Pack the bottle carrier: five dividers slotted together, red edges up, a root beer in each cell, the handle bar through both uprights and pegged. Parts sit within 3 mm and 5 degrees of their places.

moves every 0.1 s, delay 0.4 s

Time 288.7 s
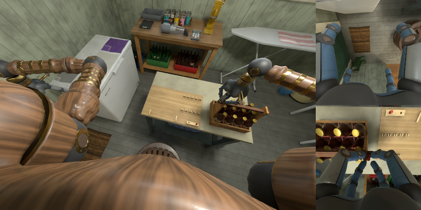C562 R616655345501600501448500586028t500476679i523500679m500523679r477500679e673567259 L316660343500600499589500546195t500610679i610500679m500390679r390500679e418599358

R488479489e500485502
R476484480
R468496474
R465508471
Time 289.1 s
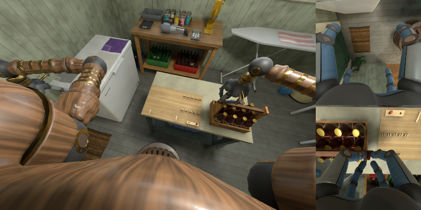C562 R616652345501600501448500586026t500477678i523500679m500522679r477500679e673564258 L316660343500600499589500546195t500610679i610500679m500390679r390500679e418599358

R465519471499501501500
R468526473
R473534477
R478539481e495527509
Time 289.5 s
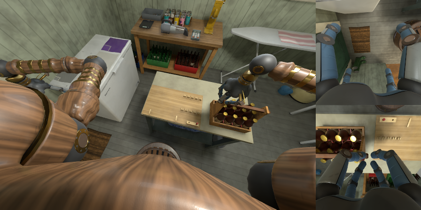C562 R605647336502600501448500586026t500477678i523500679m500522679r477500679e674562258 L316660343500600499589500546195t500610679i610500679m500390679r390500679e418599358

R481542483e495528507
R483544484500500501500e493530506
R485545486e492533504
R487544487
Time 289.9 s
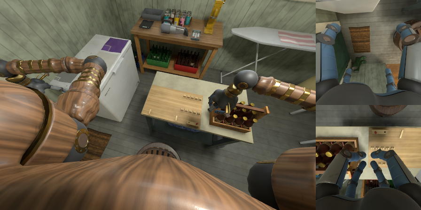C562 R592660325501600501449500586026t500477678i523500679m500522679r477500679e672574262 L316660343500600499589500546195t500610679i610500679m500390679r390500679e418599358

R489545490
R493543493
R497533495500500500500
R499521498
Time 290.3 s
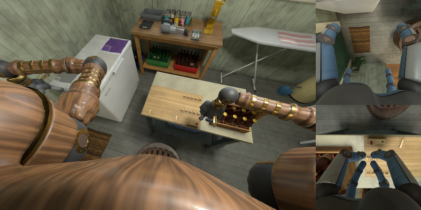C562 R585681319500600500449500586026t500477678i523500679m500522679r477500679e669589263 L316660343500600499589500546195t500610679i610500679m500390679r390500679e418599358

R500510499
hold
hold
hold
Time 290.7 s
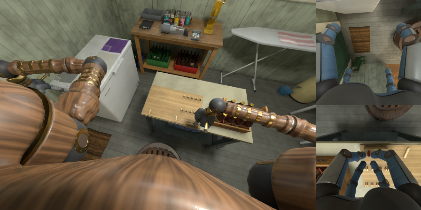C562 R582697316500600500449500586026t500477678i523500679m500522679r477500679e666597263 L316660343500600499589500546195t500610679i610500679m500390679r390500679e418599358

R500508500t500502500i497500499m500496499r502500500
R500516500t500504500i494500499m500494499r504500500
R500512500t500504500i495500500m500494500r505500500
Rt500504500i496500500m500495500r505500500
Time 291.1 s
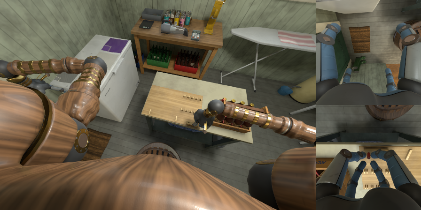C562 R582700316500600500449500586026t500477678i523500679m500522679r477500679e666599263 L316660343500600499589500546195t500610679i610500679m500390679r390500679e419599358

Rt500504500i495500500m500495500r505500500
Rt500504500i495500500m500494500r505500500
Rt500504500i495500500m500495500r505500500
Ri495500500m500499500r505500500
